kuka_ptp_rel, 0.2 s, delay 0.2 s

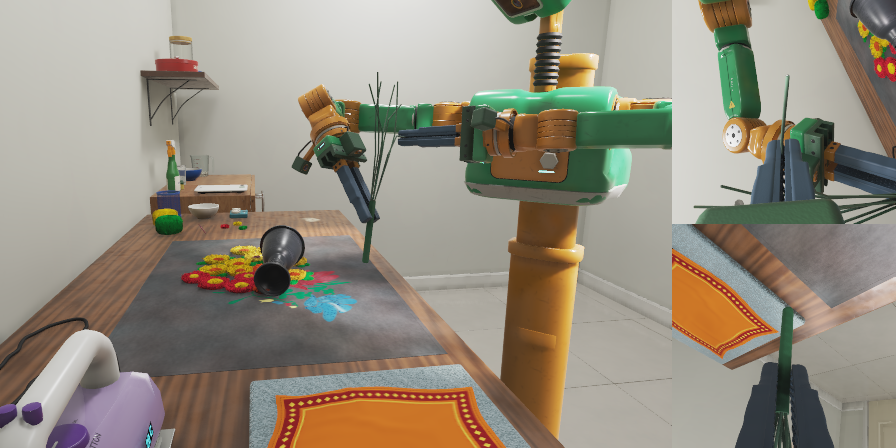R joints 94 68 -88 95 -59 67 116, 414 -167 211, 22 61 -76, -98 13 -18, 9. L joints 89 32 -92 112 -12 8 1, 331 -147 328, 2 -100 -7, 17 7 -98, 1. Torso joints 747. Camera 1048 221 355, -80 -57 -21, -58 81 1

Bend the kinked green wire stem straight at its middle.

R: GRIP(0.0)
L: PTP_REL {A1 5.94, A2 -0.60, A3 -3.45, A4 0.07, A5 5.08, A6 0.14, A7 7.12}
L: GRIP(0.0)
